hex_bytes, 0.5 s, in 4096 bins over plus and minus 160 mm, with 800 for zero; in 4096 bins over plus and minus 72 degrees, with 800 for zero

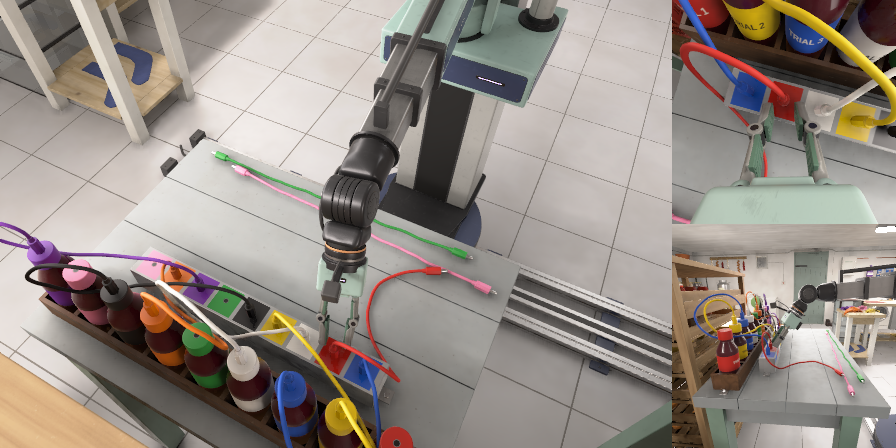R -5 776 357, -10 81 -57, -98 1 18, 27. Base. Camera 1666, -1 80 60, 100 1 0

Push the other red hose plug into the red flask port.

71676A46D8526609F0B87800800800
